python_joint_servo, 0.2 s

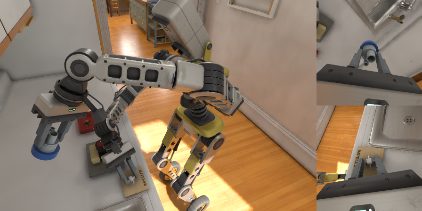R joints 63 -7 -55 64 -104 75 -43, 466 189 30, -11 68 -73, 99 15 0, 32. L joints 133 16 -126 53 -58 68 141, 644 158 316, 56 -6 -82, 77 40 50, 41. Torso joints 405. Base. Camera 594 566 665, -43 -66 -61, -84 54 1
right.servo_j([1.096, -0.114, -0.960, 1.120, -1.808, 1.314, -0.748])
right.gripper.move(0.032)
left.servo_j([2.325, 0.274, -2.207, 0.918, -1.006, 1.185, 2.464])
left.gripper.move(0.041)
torso.move(0.405)
base.move(0.000, 0.000, 0.000)

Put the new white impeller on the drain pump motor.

right.servo_j([1.133, -0.065, -0.900, 1.222, -1.817, 1.383, -0.642])
right.gripper.move(0.000)
left.servo_j([2.325, 0.274, -2.207, 0.920, -1.006, 1.184, 2.465])
left.gripper.move(0.031)
